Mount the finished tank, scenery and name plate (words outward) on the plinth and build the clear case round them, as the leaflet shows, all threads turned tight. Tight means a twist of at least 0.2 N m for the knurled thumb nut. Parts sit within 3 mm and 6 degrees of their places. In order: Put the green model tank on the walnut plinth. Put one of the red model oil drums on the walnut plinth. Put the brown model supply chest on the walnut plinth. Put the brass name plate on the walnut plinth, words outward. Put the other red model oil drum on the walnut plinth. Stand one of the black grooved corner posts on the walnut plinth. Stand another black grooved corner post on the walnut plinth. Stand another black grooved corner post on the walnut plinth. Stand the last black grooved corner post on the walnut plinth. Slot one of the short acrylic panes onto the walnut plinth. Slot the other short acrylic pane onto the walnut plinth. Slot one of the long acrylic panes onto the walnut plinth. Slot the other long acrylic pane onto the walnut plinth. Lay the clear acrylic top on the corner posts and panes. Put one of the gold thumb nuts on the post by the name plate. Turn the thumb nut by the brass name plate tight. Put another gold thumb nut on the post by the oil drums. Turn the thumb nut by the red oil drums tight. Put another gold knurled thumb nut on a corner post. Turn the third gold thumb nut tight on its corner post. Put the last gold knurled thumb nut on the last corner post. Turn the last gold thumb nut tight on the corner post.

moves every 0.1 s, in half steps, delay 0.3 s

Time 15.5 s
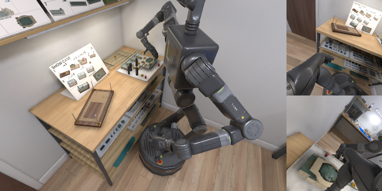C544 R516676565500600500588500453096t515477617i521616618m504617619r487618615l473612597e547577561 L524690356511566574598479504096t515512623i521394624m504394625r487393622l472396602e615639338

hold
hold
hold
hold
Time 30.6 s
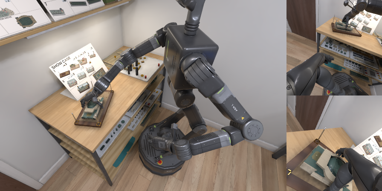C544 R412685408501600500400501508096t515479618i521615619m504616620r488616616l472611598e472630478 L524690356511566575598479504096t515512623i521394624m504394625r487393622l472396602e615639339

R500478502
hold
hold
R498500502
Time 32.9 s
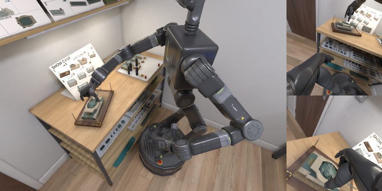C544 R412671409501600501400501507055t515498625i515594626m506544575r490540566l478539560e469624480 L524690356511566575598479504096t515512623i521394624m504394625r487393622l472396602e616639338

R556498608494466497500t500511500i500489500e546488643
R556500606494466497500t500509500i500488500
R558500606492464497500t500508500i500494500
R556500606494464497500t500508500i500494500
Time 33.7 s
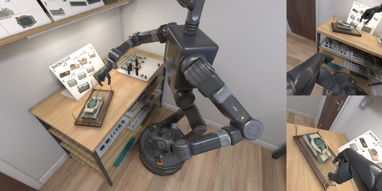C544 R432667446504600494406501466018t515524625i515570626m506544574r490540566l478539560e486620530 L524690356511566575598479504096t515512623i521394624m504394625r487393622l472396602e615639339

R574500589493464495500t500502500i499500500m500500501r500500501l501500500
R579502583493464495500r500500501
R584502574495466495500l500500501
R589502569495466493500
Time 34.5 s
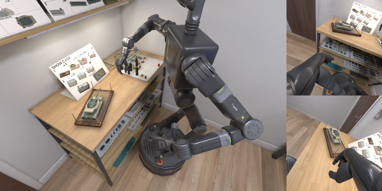C544 R463667482512599490433501426011t515528624i515565625m506544574r490540566l479539560e522597559 L524690356511566575598479504096t515512623i521394624m504394625r487393622l472396602e615639338

R595500563495464493500e563450500
R594502561495466493500e564460498
R590516557497468492500
R583536552497470492500
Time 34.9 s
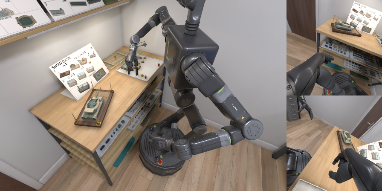C544 R482667495518598491452501412012t515528624i515566625m506544575r490540566l479539560e537584562 L524690356511566575598479504096t515512623i521394624m504394625r487393622l472396602e615639338

R557568537497478494500
R524594517
R504596503
R498576500
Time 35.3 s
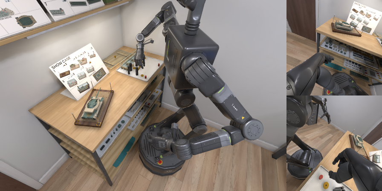C544 R501670507524597493472500404012t515528624i515566625m506544575r490540566l479539560e547577561 L524690356511566575598479504096t515512623i521394624m504394625r487393622l472396602e615639338

R498544498
R500518498
R500502498
hold
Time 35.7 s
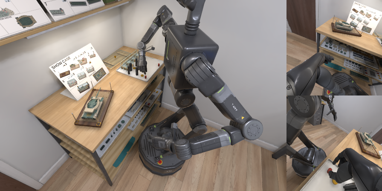C544 R504688509525596493477499403012t515528624i515566625m506544575r490540566l479539560e538585562 L523690356511566574598479504096t515512623i521394624m504394625r487393622l472396602e615640338

hold
hold
hold
R498498496
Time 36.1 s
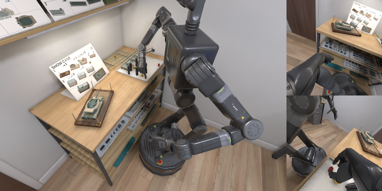C544 R504690509525597494477500403012t515528624i515566625m506544575r490540566l479539560e537586562 L524690356511566574598479504096t515512623i521394624m504394625r487393622l472396602e615639338

R495498495
hold
R498498496
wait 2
R500512498
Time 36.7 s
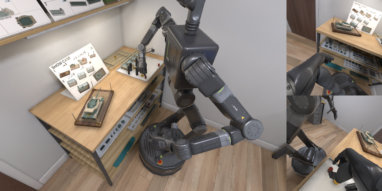C544 R504690508525597494477500403012t515528624i515566625m506544575r490540566l479539560e537587562 L524690356511566574598479504096t515512623i521394624m504394625r487393622l472396602e615639338

R499526496
R499532496
R500526498
R498514500
hold
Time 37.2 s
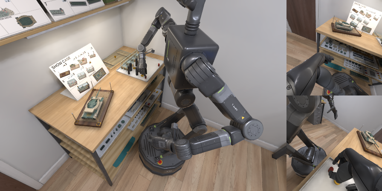C544 R504693508525597494477500403012t515528624i515566625m506544575r490540566l479539560e535588562 L524690356511566574598479504096t515512623i521394624m504394625r487393622l472396602e615639338

hold
hold
Rt500505500i500495500
hold
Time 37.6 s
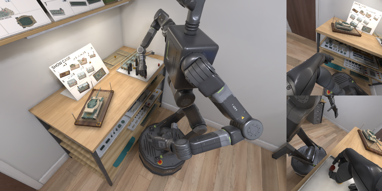C544 R504696508525597494477500403012t515528624i515566625m506544575r490540566l479539560e534590562 L524690356511566574598479504096t515512623i521394624m504394625r487393622l472396602e615639338

Rt500505500i500495500
Rt500504500i501495500
Rt500501500i500499500
Rt501509497i502490497m500500498r500500499l500500499
Rt502519493i503481492m500500497r500500497l500500497
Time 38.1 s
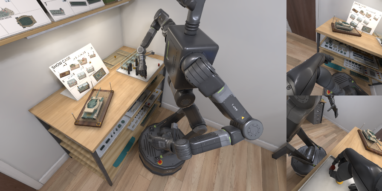C544 R504696508525597494477500403006t515532624i515562626m506544575r490540566l479539560e534590562 L524690356511566574598479504096t515512623i521394624m504394625r487393622l472396602e615639338

Rt503525490i505476489m500500497l501500497
Rm500500497r500500497
Ri505477490m500500497r500500497l501501498
Rm500500497l501500498
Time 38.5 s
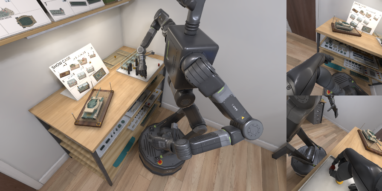C544 R504696508525597494477500403003t515534624i516559625m506544572r490540564l478539558e534590562 L524690356511566574598479504096t515512623i521394624m504394625r487393622l472396602e615639338

Rm500500497r500500497l500500498
Rm500500497r500500497l500500498
hold
R500490498m500500497r500501497l500501498
R498474498
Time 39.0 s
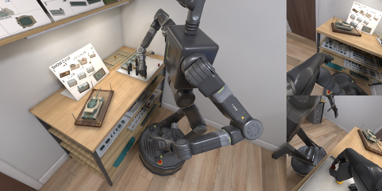C544 R504696508525597494477500403002t515534624i516559625m506544568r490540560l479540555e534590562 L524690356511566574598479504096t515512623i521394624m504394625r487393622l472396602e615639338

R498438498
R498406498m500501497r500501499l500501498
R500388498
R496390497
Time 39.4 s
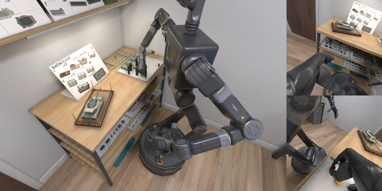C544 R504693508525597494477500403003t515534624i516559625m506544565r490541557l478541552e535589562 L524690356511566574598479504096t515512623i521394624m504394625r487393622l472396602e615639338

R476400485500502498500r499502499
R454418470500504498500
R428450455500508498500
R412482445500510498500
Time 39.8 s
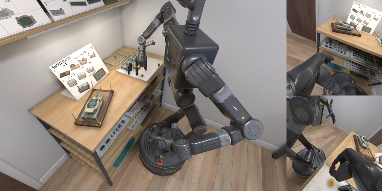C544 R504672508525597494476500403003t515534624i516559625m506545563r490542556l478541551e546578561 L524690356511566574598479504096t515512623i521394624m504394625r487393622l472396602e615639338

R404498440500512498500
R403500438500510500500
R403498438500510500500
R403498438500512500500
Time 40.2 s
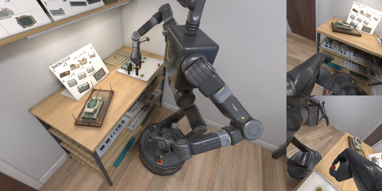C544 R490663499525596493471500404003t515534624i516559625m506545562r490543556l478542551e541581562 L524690356511566574598479504096t515512623i521394624m504394625r487393622l472396602e615640338

R403498438500512500500
R403498438500512502500e418548470
R403498438500510502500
R401498438500510502500
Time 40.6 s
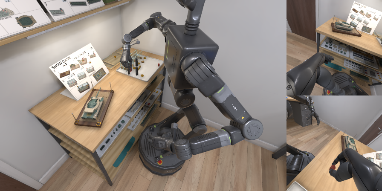C544 R468663485526596490463501407003t515534624i516559625m506545562r490543556l478542551e520598558 L524690356511566574598479504096t515512623i521394624m504394625r487393622l472396602e615639338

R403500438500510500500
R404498440500512500500
R406498439500512500500e424522443
R404500440500512502500e426518437
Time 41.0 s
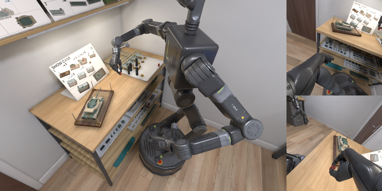C544 R451663474525596489457501410003t515534624i516559625m506545562r490543556l478542551e507604552 L524690356511566574598479504096t515512623i521394624m504394625r487393622l472396602e615639338

R403500438500510502500e427514431
R404500440500510500500
R406500439500512500500
R406504439500512502500
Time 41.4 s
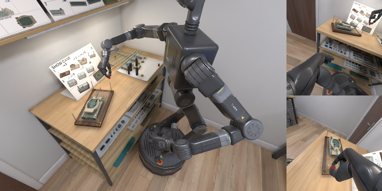C544 R432663462524596487450501413003t515534624i516559625m506545562r490543556l478542551e491610540 L524690356511566574598479504096t515512623i521394624m504394625r487393622l472396602e615639339

R417526448500510502500
R432552458500508502500
R461584477
R483600492e497540460
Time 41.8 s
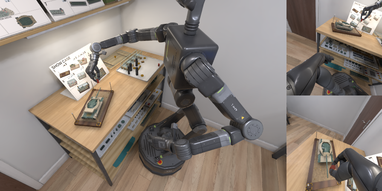C544 R413664449524596485444501417003t515534624i516559625m506545562r490543556l478542551e478612524 L524690356511566574598479504096t515512623i521394624m504394625r487393622l472396602e615639338

R498594502
R501568504
R501536504
hold
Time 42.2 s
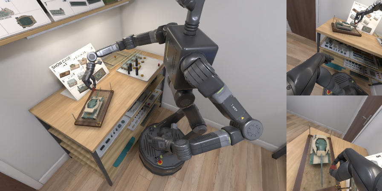C544 R406680445523596485442501418003t515534624i516559625m506545562r490543556l478542551e473619511 L523690356511566575598479504096t515512623i521394624m504394625r487393622l472396602e615639338

R500500500
hold
hold
hold
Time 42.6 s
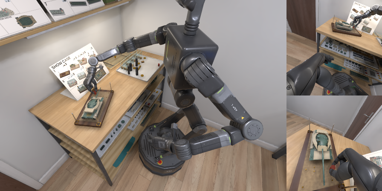C544 R406687445523596484442501418003t515534624i516559625m506545562r490543556l478542551e474623508 L524690356511566575598479504096t515512623i521394624m504394625r487393622l472396602e616639338

hold
R501500504
hold
hold
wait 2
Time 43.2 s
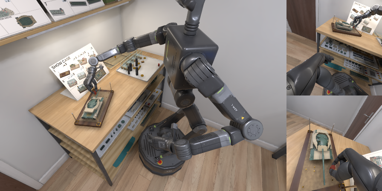C544 R407687445523596485442501419003t515534624i516559625m506545562r490543556l478542551e474623508 L524690356511566575598479504096t515512623i521394624m504394625r487393622l472396602e616639338

R500502500
R502506500
R500510500
R500510500
R500510500
R500510502500500502500
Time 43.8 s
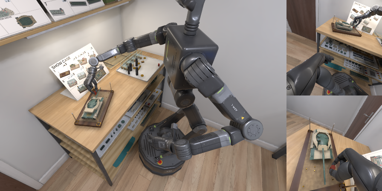C544 R407688445523596485442501419003t515534624i516559625m506545562r490543556l478542551e474623508 L524690356511566575598479504096t515512623i521394624m504394625r487393622l472396602e616639338

R500510502
R500508502
R500506500
hold
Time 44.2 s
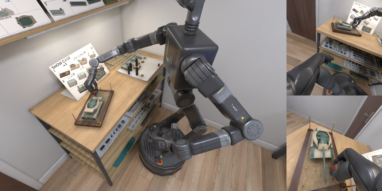C544 R407690445522596485442500419003t515534624i516559625m506545562r490543556l478542551e474624508 L524690356511566575598479504096t515512623i521394624m504394625r487393622l472396602e616639338

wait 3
Rt502518493i503482493
Rt501506498i501494498
Rt500499500i500501500
Rt500499500i500501500
Rt500499500i500502500
Rt500498500i500502500
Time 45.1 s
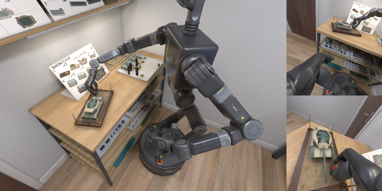C544 R407691445522596485442500419004t515533624i516559625m506545562r490543556l478542551e474625507 L524690356511566575598479504096t515512623i521394624m504394625r487393622l472396602e616639338

Rt500497500i499503500
hold
Rm500499504r500498504l500499503
Ri500501500r500499503
Rm500499508r500498507l501498506
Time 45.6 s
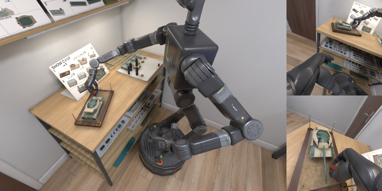C544 R407691445522596485442500419009t515530624i515563625m506545562r490543556l478542551e474625507 L524690356511566575598479504096t515512623i521394624m504394625r487393622l472396602e616639338

Rm500500505l501499503
Rm500500503r500500504
Rm500500502r500500502l500500502
R498476500m500500502r500500502
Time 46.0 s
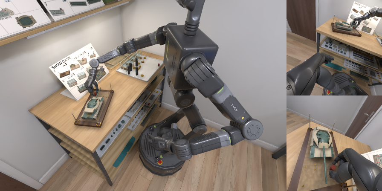C544 R407691445522596485442500419010t515529624i515565625m507544569r490541561l478540555e474625507 L524690356511566575598479504096t515512623i521394624m504394625r487393622l472396602e616639338

R498434500
R498400502m500500502r500500502l500500502e492450535
R502390502m500500502
R502414502l501500501
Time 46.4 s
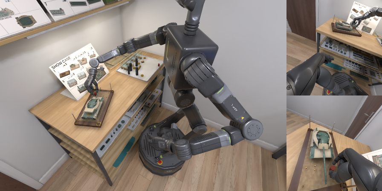C544 R407689445522596485442500419010t515529624i515565625m507544571r490541565l478539558e474625508 L523690356511566575598479504096t515512623i521394624m504394625r487393622l472396602e616639338

R500454500m499500502
hold
Rm500500501
hold
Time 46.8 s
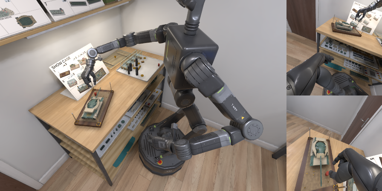C544 R407670445522596485442500419010t515529624i515565625m507544573r490541566l478539559e473615514 L524690356511566575598479504096t515512623i521394624m504394625r487393622l472396602e615639338

Ri500501500
Rt500495501i500506501m500500504
Rt500483502i501518502m499505522
Rt500471502i504530501m498527543
Rt500467499i507532498m498551544
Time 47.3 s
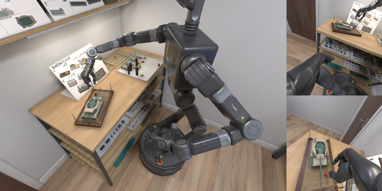C544 R407669445522596485442500419010t515529624i515565625m507543574r490541566l479539559e473615514 L523690356511566575598479504096t515512623i521394624m504394625r487393622l472396602e615639338

Rt500475497i506520498m498554527
Ri505511497m503535507
Rt500494498m502518500
hold
